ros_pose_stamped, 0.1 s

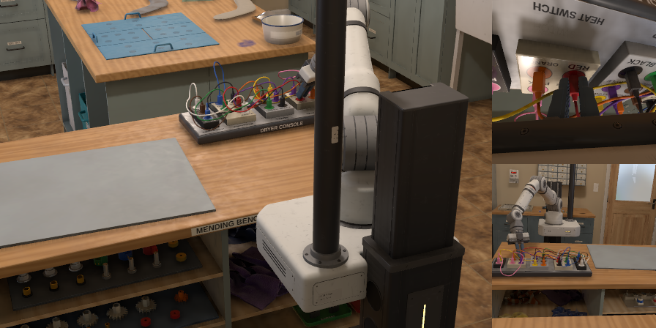R 821 -203 78, 53 21 -82, -37 93 1, 11. Base. Camera -1238 728 937, 85 -30 -44, -35 -94 -2
pose: {position: {x: 0.8211, y: -0.2027, z: 0.0775}, orientation: {x: -0.176, y: 0.938, z: 0.059, w: 0.293}}
gripper: {position: 0.0112}
base: {forward: 0.0000, left: 0.0000, turn_left: 0.000}

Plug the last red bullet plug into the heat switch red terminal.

pose: {position: {x: 0.8212, y: -0.2028, z: 0.0781}, orientation: {x: -0.176, y: 0.938, z: 0.059, w: 0.293}}
gripper: {position: 0.0262}
